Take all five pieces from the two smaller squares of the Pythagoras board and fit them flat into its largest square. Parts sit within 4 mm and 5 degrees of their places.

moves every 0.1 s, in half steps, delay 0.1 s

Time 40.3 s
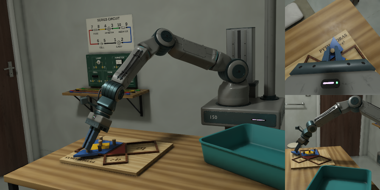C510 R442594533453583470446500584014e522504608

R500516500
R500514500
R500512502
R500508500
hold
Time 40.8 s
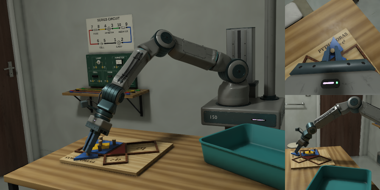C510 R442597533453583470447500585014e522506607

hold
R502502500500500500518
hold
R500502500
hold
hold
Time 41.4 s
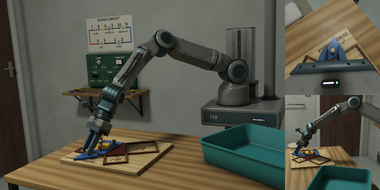C510 R442598533453583470447500585032e522506607

hold
R502484500
R505470503
R514462510500502500500
R521464513500504500500
R521472513500504500500
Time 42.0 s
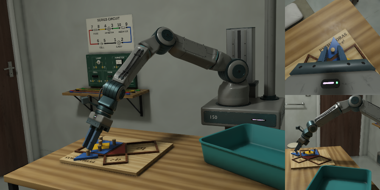C510 R443593534453583470447500585032e523502608

R518484510
R510494509
hold
hold
hold
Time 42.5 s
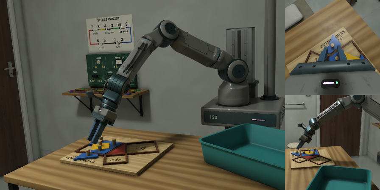C510 R447589536452583471449500586032e526496610

R495510495
R488522491
R480534487
R479536487
R482530490
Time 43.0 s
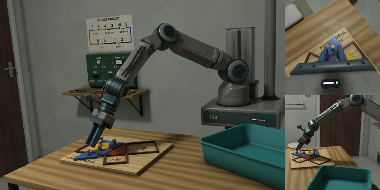C510 R445593534452583471449500586032e524500608

R487520493
R495510497
hold
hold
R500500500500502500468
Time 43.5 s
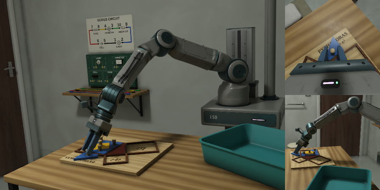C510 R442598533452583471449500586032e522505606

hold
hold
hold
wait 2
R500486500
R502474500500498500500
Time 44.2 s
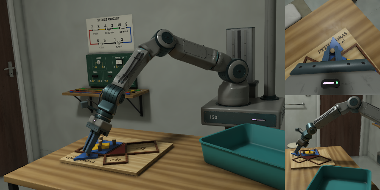C510 R442598533452583472450500586014e522505606

R502468500500496500500
R502472500500496500500
R500492500500496500500
R500514500
R500518500
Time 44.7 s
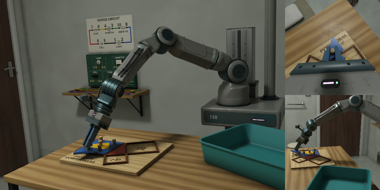C510 R442592533453583470447500585014e523503608

hold
hold
hold
R498504500
R498510500500502500500
